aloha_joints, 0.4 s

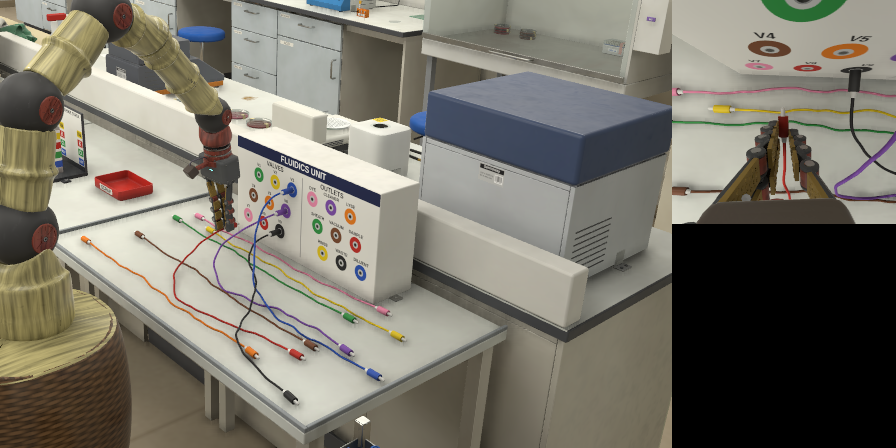R joints -17 11 32 92 -2 37 14, 596 170 76, 13 2 -99, 8 -100 -1, 12. Torso joints 131. Base. Camera -499 -1369 889, 63 67 -39, 74 -67 4
[-0.300, 0.199, 0.554, 1.601, -0.035, 0.650, 0.247, 0.09, 0.131, 0.000, 0.000, 0.000]

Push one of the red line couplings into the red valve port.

[-0.247, 0.266, 0.535, 1.526, -0.051, 0.670, 0.278, 0.00, 0.131, 0.000, 0.000, 0.000]
